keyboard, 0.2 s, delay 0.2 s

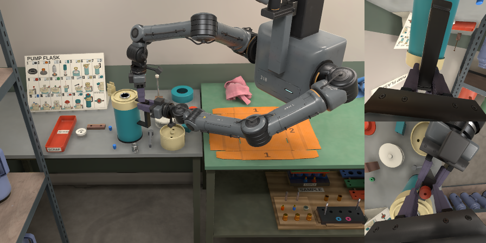R -204 887 1483, 0 100 -1, 8 -1 -100, 36. L -202 926 1481, -85 8 52, -52 0 -85, 29. Base. Camera 1876, -2 57 82, 100 3 0

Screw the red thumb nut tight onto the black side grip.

R> q1 L> x9
